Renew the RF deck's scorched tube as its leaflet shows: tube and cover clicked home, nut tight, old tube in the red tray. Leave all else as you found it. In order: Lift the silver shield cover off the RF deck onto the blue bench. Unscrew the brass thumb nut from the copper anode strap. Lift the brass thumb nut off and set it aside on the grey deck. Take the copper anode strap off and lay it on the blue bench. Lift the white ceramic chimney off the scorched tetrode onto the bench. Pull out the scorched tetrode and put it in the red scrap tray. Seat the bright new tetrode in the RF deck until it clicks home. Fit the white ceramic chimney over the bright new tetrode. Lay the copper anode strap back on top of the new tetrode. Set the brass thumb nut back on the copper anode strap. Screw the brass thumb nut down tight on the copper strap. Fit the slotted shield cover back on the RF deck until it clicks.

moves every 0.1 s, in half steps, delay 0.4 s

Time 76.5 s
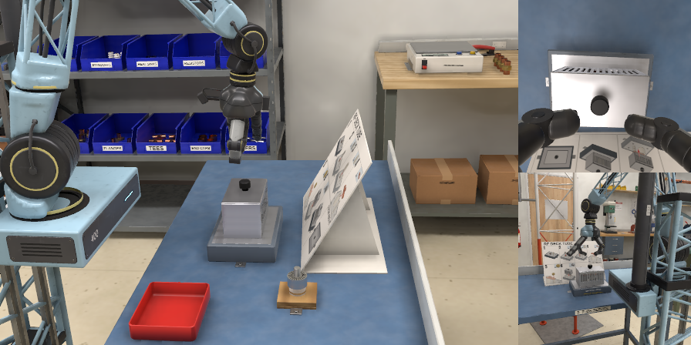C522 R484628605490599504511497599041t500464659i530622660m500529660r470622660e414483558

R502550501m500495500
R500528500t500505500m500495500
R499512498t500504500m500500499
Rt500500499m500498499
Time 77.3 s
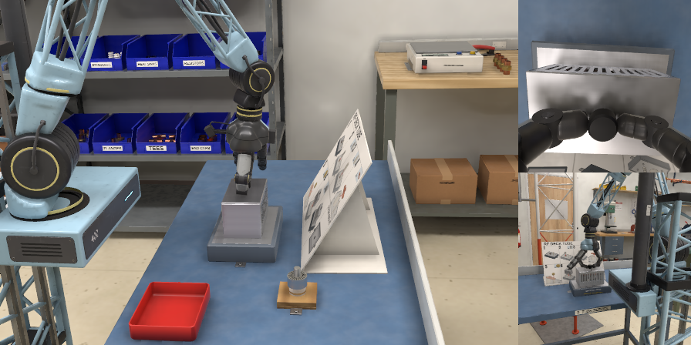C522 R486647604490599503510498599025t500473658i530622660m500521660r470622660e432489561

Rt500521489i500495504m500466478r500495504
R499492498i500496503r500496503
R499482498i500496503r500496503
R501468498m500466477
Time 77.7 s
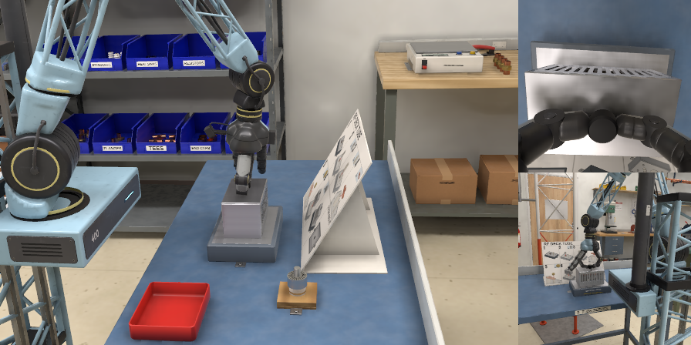C522 R486647604490599503510498599021t500475657i530614666m500519659r470614666e432489561

R500458500
R500434500
R500408500
R500412500
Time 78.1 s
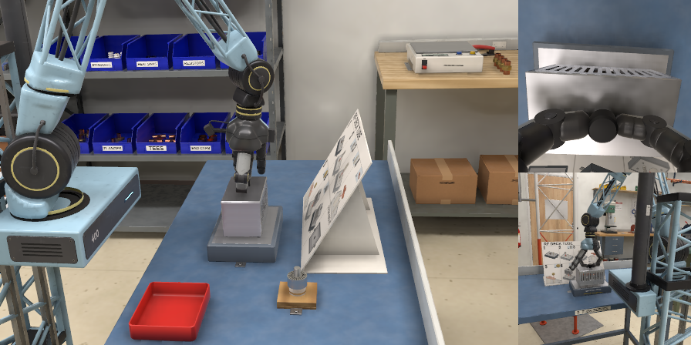C522 R486645604490599504510497599020t500475657i530610669m500519660r470610669e430488560

R501442502
R506470531
R509484573
R509498602
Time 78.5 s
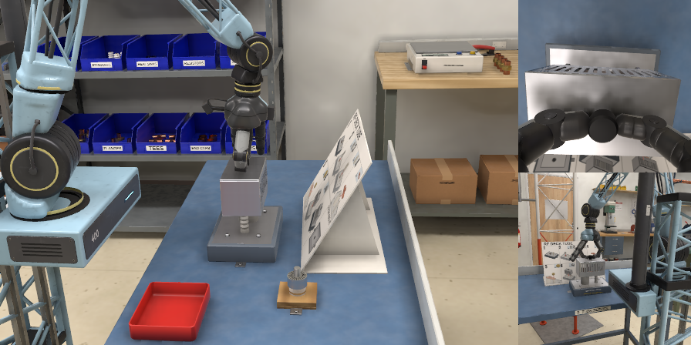C522 R486630604490599504510497599020t500475657i530609670m500519660r470609670e420485558

R511508611
R510516606
R509526602
R510536600
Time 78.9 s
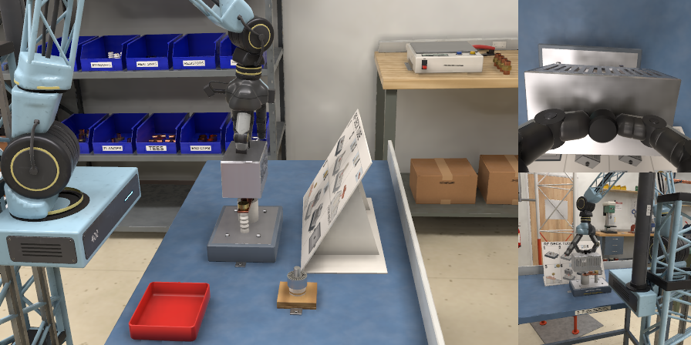C522 R487624614490599503510498599020t500475657i530609670m500519660r470609670e417484559

R511542598
R511544598
R511544596
R511544596
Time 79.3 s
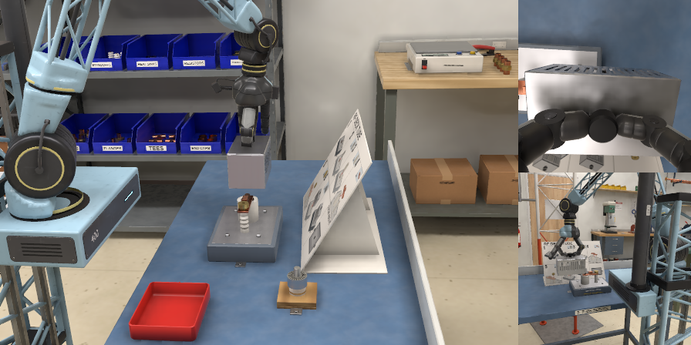C522 R490629636489599503510498599020t500475657i530609670m500519660r470609670e430489567

R509546596
R509546598e538548573
R511546596
R509548588
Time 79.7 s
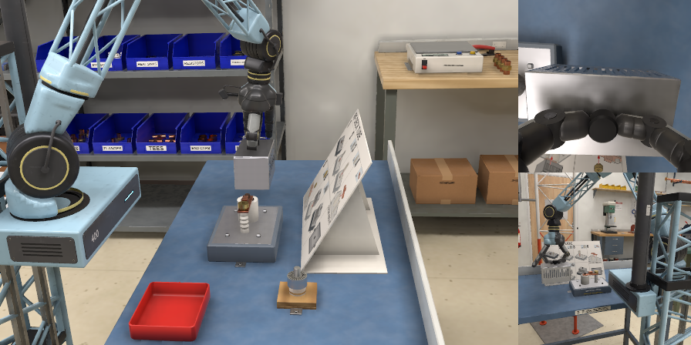C522 R492638657489599503511498599020t500475657i530609670m500519660r470609670e444498580

R507552574
R505548549
R503538519
R502522501
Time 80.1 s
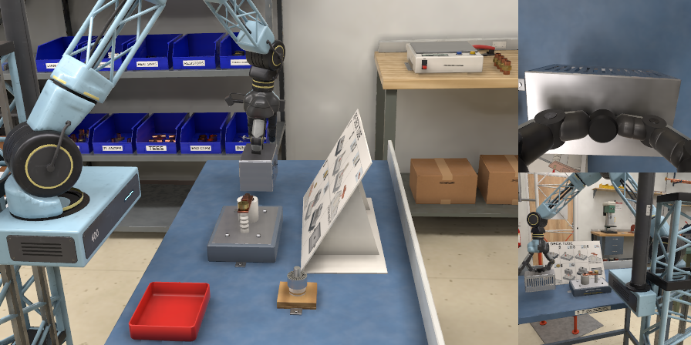C522 R494649678489599503510498599020t500475657i530609670m500519660r470609670e453508595

R501508496
hold
hold
Rt500515493m500474486
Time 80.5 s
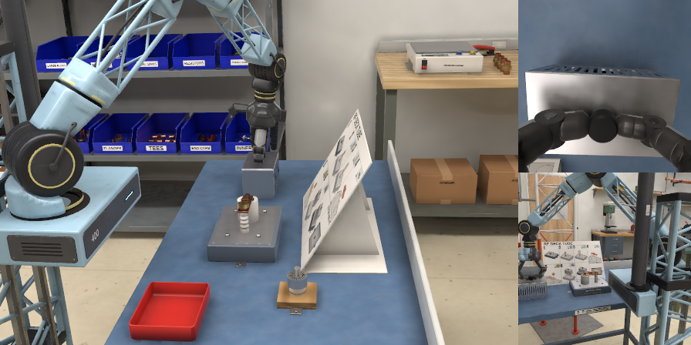C522 R495658687489599503510498599020t500475657i530609670m500519659r470609670e458517604

R501500498500502500500t500504498m500491497
R501498498t500499500m500499500
R501492496500500500500m500499500
R499470496500498500500t500500499m500500499
R500450494500500500500t500500499m500500499
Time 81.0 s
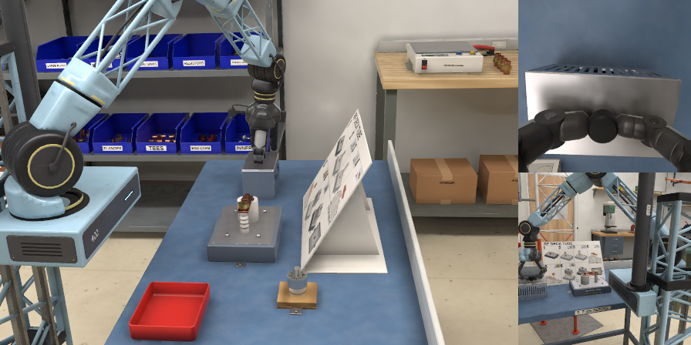C522 R495658687490599504510497599020t500475657i530609670m500519659r470609670e458517604

R497450474498512499500t500497499m500502498
R496466453498524499500t500495500i500506496m500508500r500506496
R494482438498532499500t500496501i500511492r500511492
R493488434499534498500t500498501
